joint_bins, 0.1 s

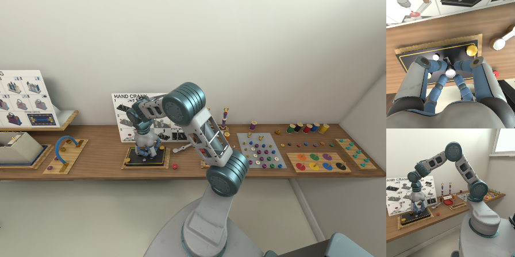R joints 71 -83 32 97 0 51 -160, 521 -67 71, 0 0 -100, -99 12 0, 30, tips 0 -25 156, 24 0 156, 0 24 156, -24 0 157. Torso joints 569. Base. Head -43 45. Camera -1 107 743, 52 -48 -71, -68 -73 0

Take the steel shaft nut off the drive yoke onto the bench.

128 128 128 128 128 128 128 58 128 128 128 128 128 128 128 128 128 128 128 128 128 128 128 128 128 128
